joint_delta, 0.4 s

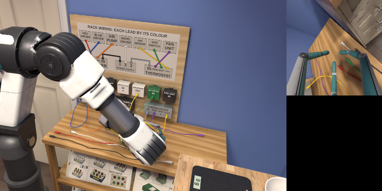R joints 2 42 -43 105 -7 -105 -56, 388 -473 843, 10 -73 -67, -9 66 -74, 41, tips 0 -27 200, 23 14 200, -23 13 199. Torso joints 514. Base. Camera -521 -507 1629, 86 12 -50, 17 -99 4

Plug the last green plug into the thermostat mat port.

R499482467481473519507490t500506500i495497500m504498500 B500500500
